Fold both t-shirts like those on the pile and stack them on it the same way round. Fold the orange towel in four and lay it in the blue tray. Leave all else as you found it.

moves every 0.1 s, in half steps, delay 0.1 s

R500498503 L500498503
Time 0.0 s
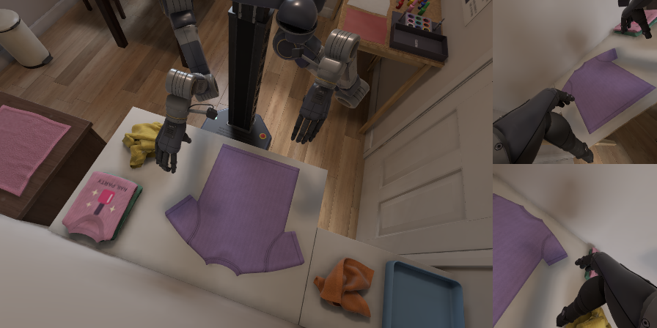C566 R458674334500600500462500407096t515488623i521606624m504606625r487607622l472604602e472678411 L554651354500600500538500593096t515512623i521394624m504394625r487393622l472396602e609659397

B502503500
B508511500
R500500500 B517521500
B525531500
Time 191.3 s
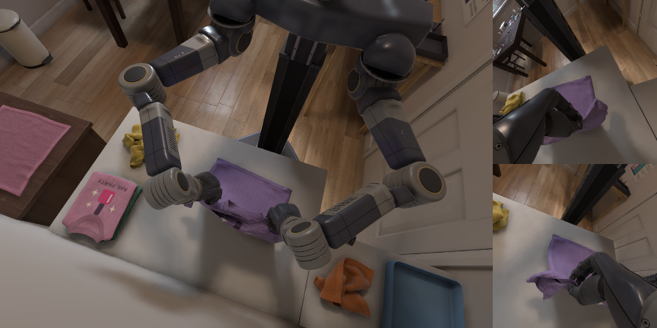C566 R478663299485598485571521567001t515540623i521556625m504556625r487552622l473554609e442616356 L540664276499598479505479402000t515462626i521450626m504449626r487453622l472451609e605615293

R510430529512526486500e486456518 L513428529517474501500e520458504
R511428530509522486500e486454521 L514428530517478501500e521470505
R511426530509520486500e486462521 L516428532517482504500e525464510
R510426532508518485500e488474519 L516426529515484505500e525460510
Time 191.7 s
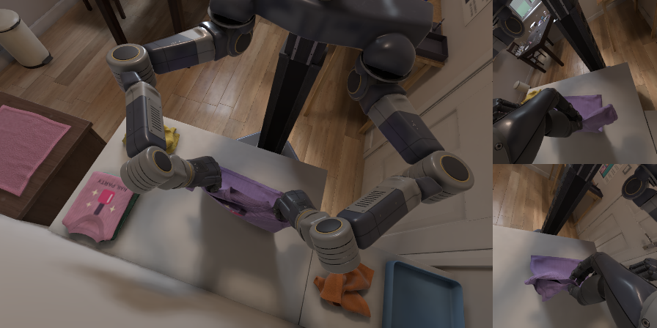C566 R481648305493600495584508554001t515540623i521556625m504556625r487552622l473554609e439606361 L543648282501600492522492403000t515462626i521450625m504449626r487453622l472451609e611605294

R510428532506514486500e488482519 L516428529514484506500e522468510
R511428530505514487500e491482519 L514428530513484505500e521476508
R511428530505514487500e491482519 L514428530514486503500e519482509
R511428533506514486500e489482521 L516428532515486505500e519482509
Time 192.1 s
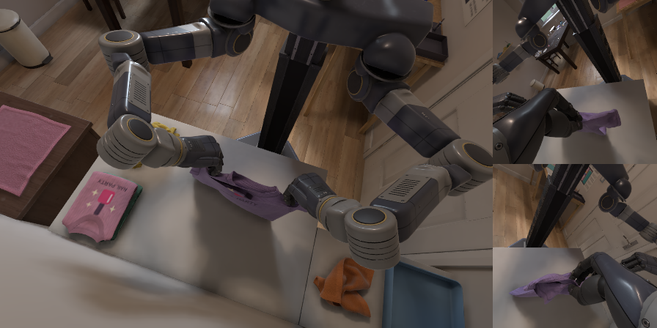C566 R483632312503600499590497544001t515540623i521556625m504557625r487552622l473554609e436602366 L545632289497600502533503406000t514462626i521450625m504449626r487453622l472451609e616599297

R512430537506514486500e489482524 L515430535514486506500e522490510
R514432539506516486500 L517432536513486505500e525500510
R515434543508516485500e488500525 L521436541515484505500e524514505
R518440549508516485500 L523440546518482505500e527520505
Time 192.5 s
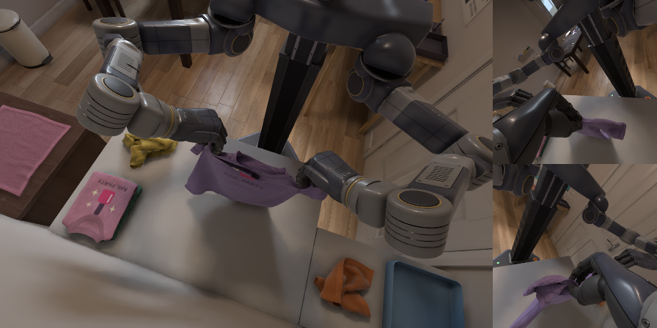C566 R487617320514599503593486533001t514540623i521556625m504557625r487553622l473554609e433599372 L549617297492599512543514411000t514462626i521450625m504449626r487453622l472451609e622599299

R522454556506518483500 L526454555518482505500e534534507
R525466563506518483500 L528466564517482506500e541536512
R528480572506512489500e478534541 L531480569e547526519
R531490575e483538532 L532490574504496502500e546512523
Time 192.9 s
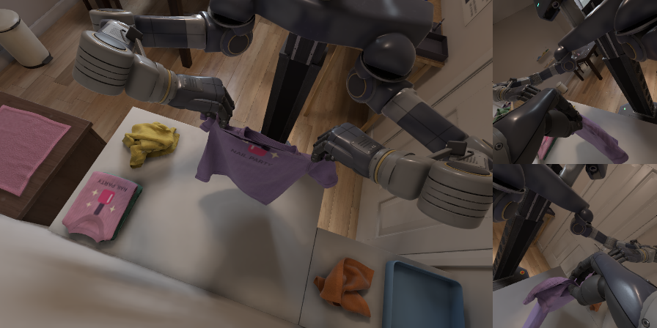C566 R492609334525597506594475521001t514541623i521556625m504557625r487553622l473554609e427602382 L554609310486597521552525418000t514462626i521450625m504449626r487453622l472451609e632605302

R531496575e486522535 L532496574e543508526
R531498575e488510541 L532498574e539508524
R531498575e490506542 L532498576e537506526
R531498575 L532498576e536506527
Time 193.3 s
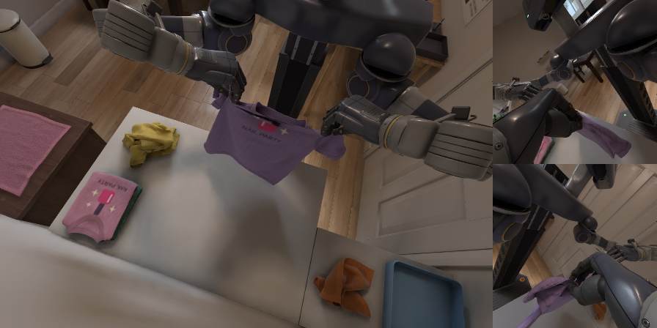C566 R499608350525597506594475521001t514541623i521556625m504557625r487553622l473554609e425605391 L561608327486597521552526419000t514462626i521450625m504449626r487453622l472451609e641606308

R532498576e493526522 L533500575e534506528
R531502572e495532515 L531502572e526522520
R526512561e497534514 L526512561e512536508
R519522548e497544503 L519522548
